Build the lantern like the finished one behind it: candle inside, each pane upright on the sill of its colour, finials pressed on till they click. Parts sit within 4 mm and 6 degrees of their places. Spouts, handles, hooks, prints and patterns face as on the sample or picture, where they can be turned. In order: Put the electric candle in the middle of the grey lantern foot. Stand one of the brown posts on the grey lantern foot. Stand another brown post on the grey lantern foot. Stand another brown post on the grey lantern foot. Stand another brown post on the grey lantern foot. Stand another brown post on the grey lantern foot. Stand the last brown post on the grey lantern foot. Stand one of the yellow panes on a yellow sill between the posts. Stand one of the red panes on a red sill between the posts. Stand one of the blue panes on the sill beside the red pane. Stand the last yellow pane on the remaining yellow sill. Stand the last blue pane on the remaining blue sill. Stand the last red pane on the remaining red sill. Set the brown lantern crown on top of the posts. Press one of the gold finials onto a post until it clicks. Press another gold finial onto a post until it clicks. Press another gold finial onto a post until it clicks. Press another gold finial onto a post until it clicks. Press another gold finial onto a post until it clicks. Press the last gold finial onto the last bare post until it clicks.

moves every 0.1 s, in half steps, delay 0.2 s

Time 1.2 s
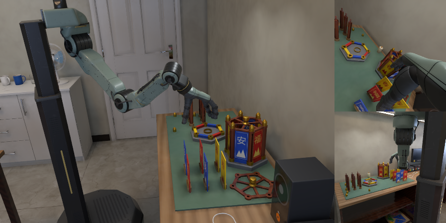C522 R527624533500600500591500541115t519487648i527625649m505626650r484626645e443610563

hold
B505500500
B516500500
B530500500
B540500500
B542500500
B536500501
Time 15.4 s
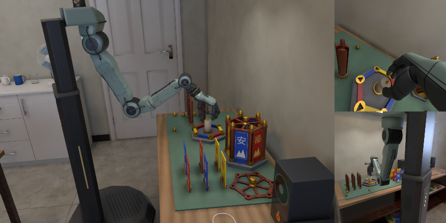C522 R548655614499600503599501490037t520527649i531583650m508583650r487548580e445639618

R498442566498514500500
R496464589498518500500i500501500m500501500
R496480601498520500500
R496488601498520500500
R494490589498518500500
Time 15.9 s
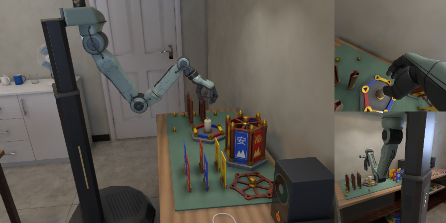C522 R548638631500600502597501478034t520529649i531583649m508583649r487548580e451635628

R497490573498514500500
R499492552498510500500
R497496534500506502500
R498498518500504500500
hold
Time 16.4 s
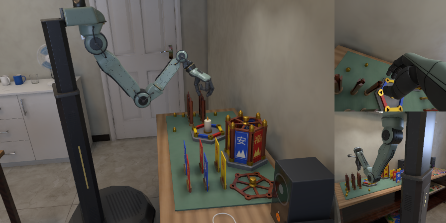C522 R547636651500600500593500464034t520529649i531583650m508583649r487548580e453633639

hold
hold
hold
hold
hold
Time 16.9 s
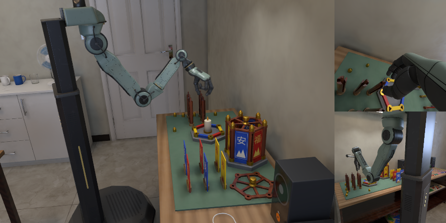C522 R546636652500600500593500463034t520529649i531583650m508583649r487548580e453633639

hold
R502510502
R506524501502498500500
R504544502
R502558500500498500500t500502500m500499501
R500556500t500506500i500496501m500496501
R500544500i500496500m500495500
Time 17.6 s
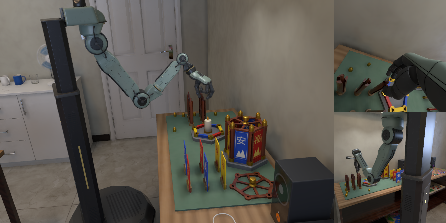C522 R547645652500600500593500465034t520530649i531583650m508583650r487548580e450635638

R498528500t499505500i500495500m500494500
R500512500t499505500i500494500m500494500
R500504500m500495500
Rt500505500i500495500m500494500
Rt500500499i500494500m500499500
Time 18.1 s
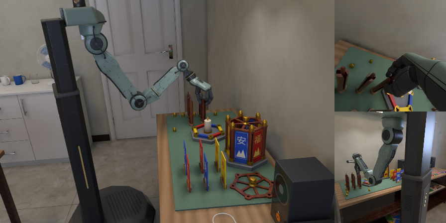C522 R547651652500600500594500465019t519537649i531575650m508575650r487548580e446637637

Rt500500499i500496499
Rt501511497i499496498m500495497r500500499
Rt502520494i499494497m499491496r500500496
Rt502520495
Rt502517495i499493498r500500496
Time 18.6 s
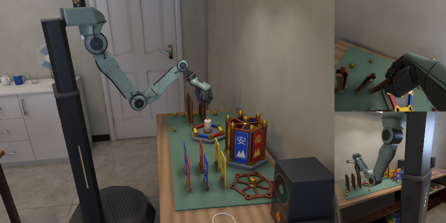C522 R547651652500600500594500465015t519538648i531572650m508573650r487548578e446637637

Rr500500497
Rr500500497
R500498500r500501497
R500488500r500501497
R500474500
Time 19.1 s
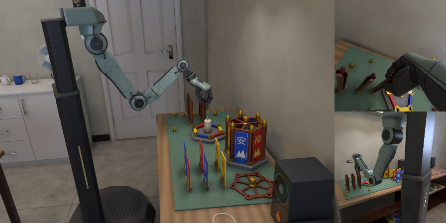C522 R547651652500600500594500465014t520540648i531572650m508573650r487549573e446637637

R502452498i498492498r500501497
R507434491
R521428470500502500500t501517495i498492497m500491496r500501497
R537438448t501516495r500501498
R551462429500504500500r500502499
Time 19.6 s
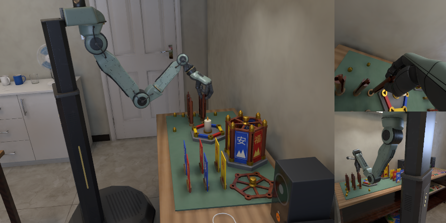C522 R549638649500600500593500464014t520540648i531572650m508573650r487550569e454633637

R558486414500506500500m500492497
R551498405t501517495m500491497
R535504400500504498500t502519494i499491497m500490496
R510510399498506498500t502521493i498490497m499489495
R488514397498506498500t502522493i498489497m499488495
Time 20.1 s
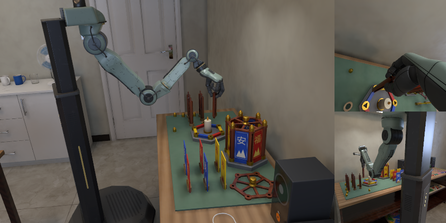C522 R563633626500600501592500461014t519540648i531572650m508573650r487552568e464627628

R466516401500506498500
R453516408500504498500
R450516420498504500500
R458514436498504500500
R472510457
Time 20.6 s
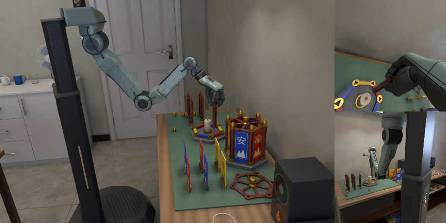C522 R554637600501600500590499457014t519540649i531572650m507573650r487552568e456632617

R483506473t501519494i499491497m500490496
R493502487t501515495i499493497m500492496r500500499
hold
hold
R500500502m500492497
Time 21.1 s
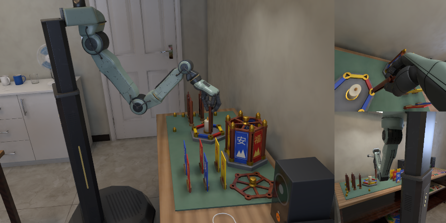C522 R550639593501600500590499456014t519539648i531572650m508573650r487552567e453634614

hold
hold
hold
R498510500502500500500
R496520498
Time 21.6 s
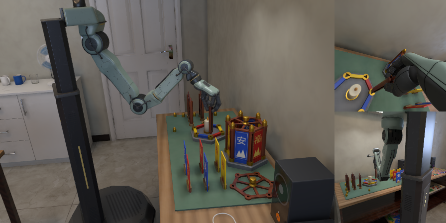C522 R550639593501600499590499456014t519539648i531572649m508573650r487552567e453634614

R496528498502502500500
R498530500
R500524500
R500514500
hold
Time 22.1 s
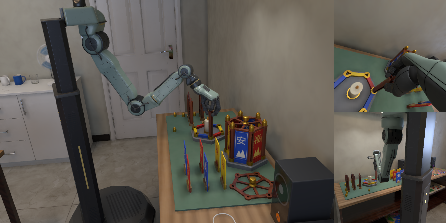C522 R549646593501600501589500455014t519539648i531572650m508573650r487552567e449636614

Rt501518494i498492497m500490496
Rt502520494i498490497m500489496
Rt502522493i498489497m499488495
Rt501517495i499492498m499491497
Rt500506498i499498499m500497499
R500502500t500499500i500501500m501501500
hold
Ri500501500m500501500
Rt500500499i500501500m500501500
Rt500498500i500503500m500503500
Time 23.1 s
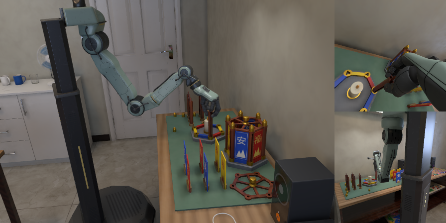C522 R549646593501600501589499455018t519537649i531573650m509575650r487552567e449636614

Rt500493500i500508500m500508500r500498504
Rt500491500i500509500m500509500r500497507
Rt500494500i500506500m500505500r500497509
Rr500498507
R500492500r500499506
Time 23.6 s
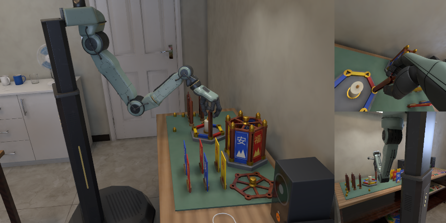C522 R549646593501600501589500455035t519529648i531582650m508583650r487549573e449636614

R500482500
R500464500
R500444500
R500424502
R498408504500498500500
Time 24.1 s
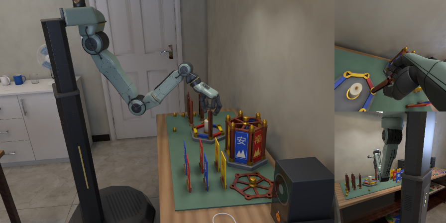C522 R549638593501600501589499455035t519529648i531583650m508583650r487548579e453634614

R494406517500494502500
R489418529500488502500
R483448548500480502500
R474482567500474502500
R469510579500468500500
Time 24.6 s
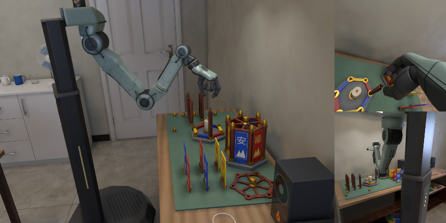C522 R547617599501600501593499463035t519529648i531583650m508583650r487548579e463627614

R466528588500464500500
R464538590500464502500
R466540590500464502500
R466540590500464500500
R466538590502464500500
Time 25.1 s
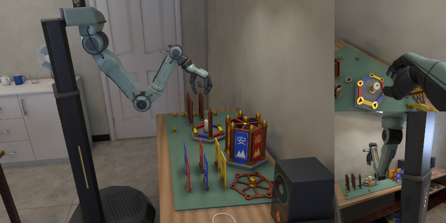C522 R537624623500600500600500495035t519529648i531583650m508583650r487548579e454634621

R466536586502466502500
R469534579500470502500
R476530567500474500500
R481522552502478500500
R485516536502486502500
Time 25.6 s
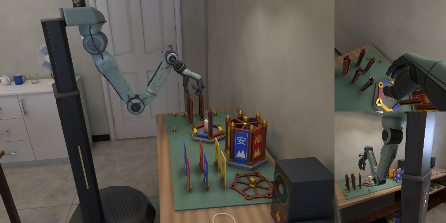C522 R529633645500600499597500525035t519529648i531583650m508583650r487548579e443639627

R490510523502492502500
R495506513502494500500
hold
R500500500500500500500
hold
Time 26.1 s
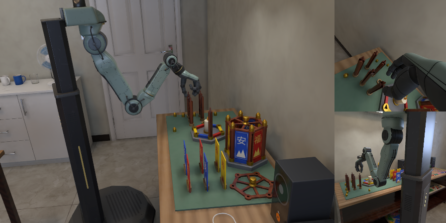C522 R527636651500600500594500533035t519529648i531583650m508583650r487548579e441640628

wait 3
R502502500500498500500
R502506502500494500500
R504516504500490500500
R504528502500488500500
R502544502
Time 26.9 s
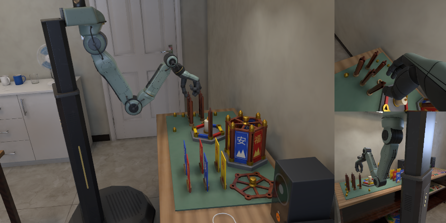C522 R527637651500600500593500537035t519529648i531583650m508583650r487548579e441640628

R500554500t501501500i500499500m500498500
R498550500t501505500i500495500m500495500
R500538500500500498500m500495500
R500524500t500504500i500495500m500495500
R500512500t500503500i500495500m500495500
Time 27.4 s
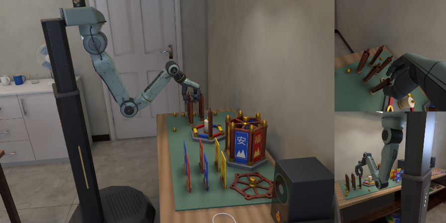C522 R527650651500600500592500540027t520533648i531579650m508579650r487548579e433643627

Rt500503500i500495500m500495500
Rt500503500i500495500m500494500
Rt500504500i500495500m500494500
Rt499499500i500495500m500499500
Rt500501500i499499500m500498499
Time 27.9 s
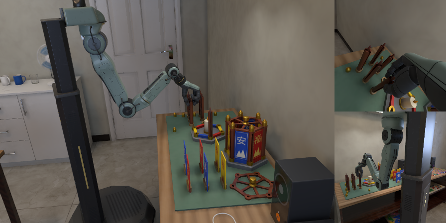C522 R528651651500600500592500540018t520535649i531572650m509572651r487548579e432643627

Rt501510497i499497498m499495497r500501499
Rt502520494i498494497m499491496r500500496
Rt502518495m499492497
Rt501516496i499493498r500500496
Rt501515496r500500497
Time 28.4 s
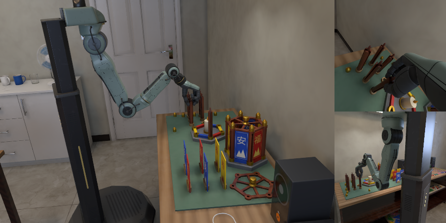C522 R528651651500600500592500540015t520537648i531571650m508571650r487548576e432644627

R500498500r500500497
R500490500r500501497
R500476500
R502454498r500501497
R508436495500498500500
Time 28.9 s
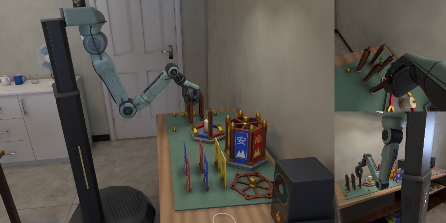C522 R528649651500600500592500540014t520537648i531571650m508571650r487549572e433643627

R527430483r500501497
R549436469500496500500t501516495i498492497m500491496
R570460457500494502500t501517495r500501498
R581484446500492502500t501518495i498491497r500502499
R582498438502492500500t501520493i498490496m499489495
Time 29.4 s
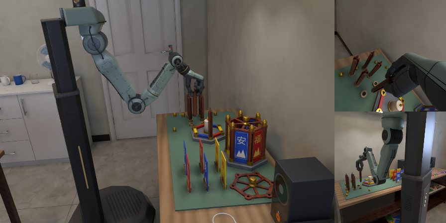C522 R538633645500600500590500543014t520537648i531571650m508571650r487550568e451636625

R578502432502494498500t501521493
R569508423500494496500
R560512416500492496500
R552516411500492498500
R544518409500494498500
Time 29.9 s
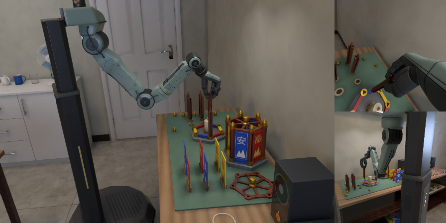C522 R558634626500600501587499550014t520538648i531571649m507571650r487552567e464626615

R534518418500494498500
R528514431500496498500
R518508454500498498500
R509504473500498498500
R505504487
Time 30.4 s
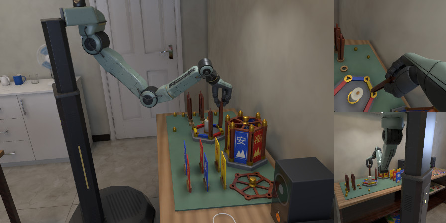C522 R567638605501600501584499554014t520538648i531571649m507571650r487552567e470620604

hold
hold
Rt501518495i498491498m500490496
Rt500514496i499493498m500492497
hold
hold
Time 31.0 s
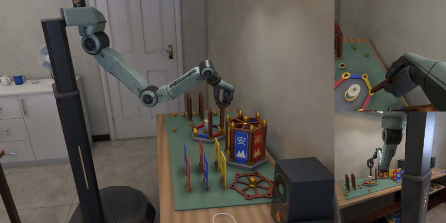C522 R568639604501600501584498554014t520538648i531571650m508571650r487552567e470620604

R498504502498498498500
R498510502
R498518504498498498500
R498524504498498498500
R498526502
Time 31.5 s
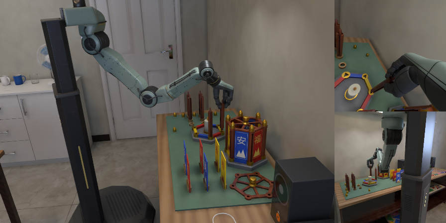C522 R567640604502600500583498555014t519538648i531571650m508571650r487552567e469621604

R500522500
R500514500
R500508500
hold
Rt501516495m500491496
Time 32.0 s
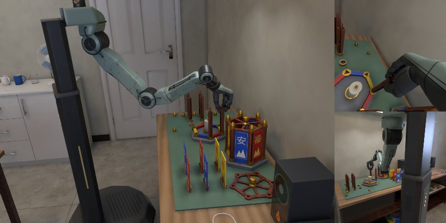C522 R567646604503600499583498556014t519538648i531571650m508571650r487552567e467622605

Rt501518494i498492497m500490495
Rt501520494i498490497m500489495
Rt501516495i498492497m500491496
Rt500506499i500498499m500497499
R500500500t500499500i500501500m499500500
Rm499501500
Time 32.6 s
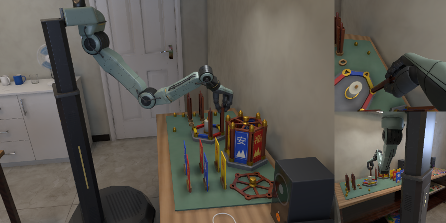C522 R567646604503600499583498556014t519537648i531570650m508571650r487552567e467622605

R500500500i500501500m500501500
Rt500500499i500501500m500502500
Rt500498500i500503500m500503500
Rt500493500i500509500m500509500r500498503
R500496500t500492500i500511500m500510499r500497507
R500486500t500495500i500507500r500497508
R500468500t500499500m500503500r500498508
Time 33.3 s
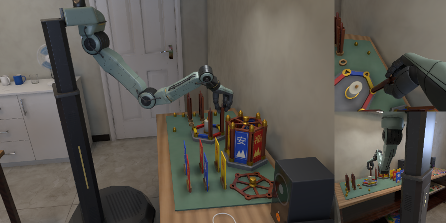C522 R567646604503600499583498556027t519531648i531578650m508578650r487551569e467622605

R500444500t500501500
R498422502r500500504
R497406508
R494406521498504500500
R488420541500508502500
